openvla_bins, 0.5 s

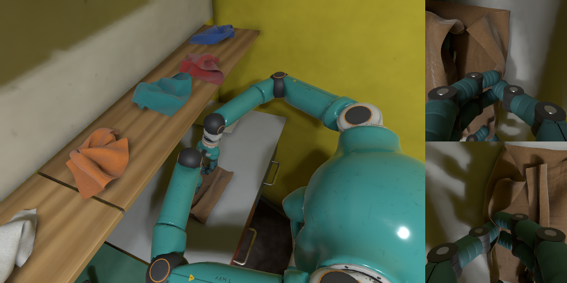R -35 106 993, -17 70 69, 87 44 -23, 0, tips 0 -4 147, 12 6 148, -12 6 147. L -87 166 925, -10 49 87, -87 -46 16, 0, tips 0 5 146, 12 -4 147, -12 -4 148. Base. Camera 1659, -7 -70 -71

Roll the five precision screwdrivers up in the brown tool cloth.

135 116 111 142 105 143 0 128 128 128 128 128 128 128 128 128 136 118 111 139 112 143 0 128 128 128 128 128 128 128 128 128 128 128 128
